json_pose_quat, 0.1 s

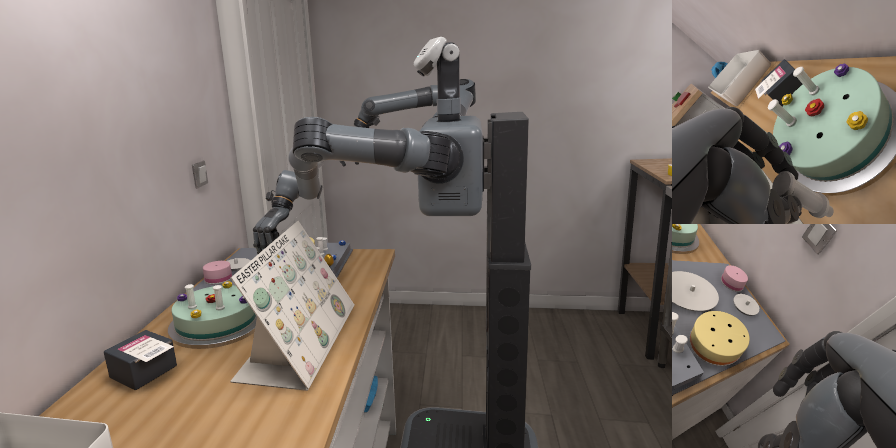R 458 -457 322, -1 0 -100, 90 43 -1, 22, tips 17 20 124, 26 73 125, 6 43 75, -13 40 67. L 572 172 169, -2 10 -100, -37 -93 -8, 3, tips 16 -33 123, 25 -60 124, 6 -45 63, -13 -42 57. Base. Camera -22 1496 671, 26 -92 -29, -96 -25 -8
{"right": {"position": [0.458, -0.457, 0.322], "rotation": [0.003, -0.535, -0.845, 0.003], "gripper": 0.022, "thumb": [0.017, 0.020, 0.124], "index": [0.026, 0.073, 0.125], "middle": [0.006, 0.043, 0.075], "ring": [-0.013, 0.040, 0.067]}, "left": {"position": [0.572, 0.172, 0.169], "rotation": [0.045, -0.981, 0.187, 0.020], "gripper": 0.003, "thumb": [0.016, -0.033, 0.123], "index": [0.025, -0.060, 0.124], "middle": [0.006, -0.045, 0.063], "ring": [-0.013, -0.042, 0.057]}, "base": [0.000, 0.000, 0.000]}

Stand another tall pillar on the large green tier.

{"right": {"position": [0.458, -0.458, 0.322], "gripper": 0.023, "thumb": [0.017, 0.019, 0.124], "middle": [0.006, 0.044, 0.074], "ring": [-0.013, 0.040, 0.066]}, "left": {"position": [0.607, 0.218, 0.174], "rotation": [0.046, -0.983, 0.179, 0.018], "gripper": 0.000, "thumb": [0.020, -0.050, 0.118], "index": [0.024, -0.044, 0.118]}}
